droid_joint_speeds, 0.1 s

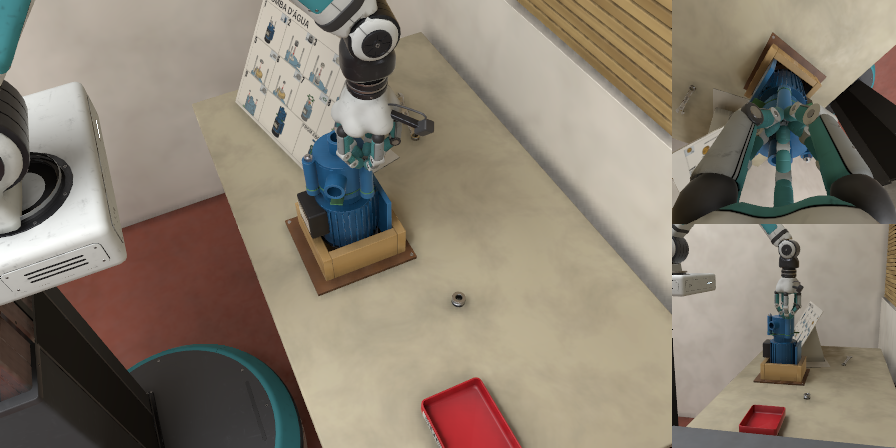R joints 1 31 111 6 41 -167, 549 6 276, -3 7 -100, -95 32 5, 10, tips 0 -13 146, 12 -5 147, 8 11 147, -9 10 147, -12 -4 147. Torso joints 808. Base. Camera 305 -639 973, 17 60 -78, 93 -36 -8

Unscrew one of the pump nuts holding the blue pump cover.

[0.00, -0.04, 0.00, -0.01, 0.05, -0.02, 1.00, 0.000, 0.000, 0.000, 0.000, 0.000, 0.000, 0.000, 0.000, 0.000, 0.000, 0.000, 0.000, 0.000, 0.000, 0.000, 0.000, 0.000, 0.000, 0.00]
